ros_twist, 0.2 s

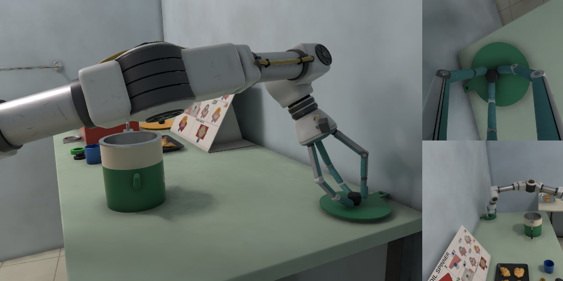R 901 -303 26, 32 -40 -86, -54 67 -51, 25, tips 0 -19 199, 17 8 198, -17 8 198. Base. Camera 350 -849 342, 37 90 -24, 92 -40 -4

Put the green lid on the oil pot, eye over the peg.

twist: {linear: {x: -0.038, y: 0.027, z: 0.124}, angular: {x: 0.01, y: -0.01, z: 0.13}}
gripper: {position: 0.009}
thumb: {thumb_x: 0.000, thumb_y: 0.000, thumb_z: 0.000}
index: {index_x: 0.000, index_y: 0.000, index_z: 0.000}
middle: {middle_x: 0.000, middle_y: 0.000, middle_z: 0.000}
cmd_vel: {linear: {x: 0.000, y: 0.000}, angular: {z: 0.00}}
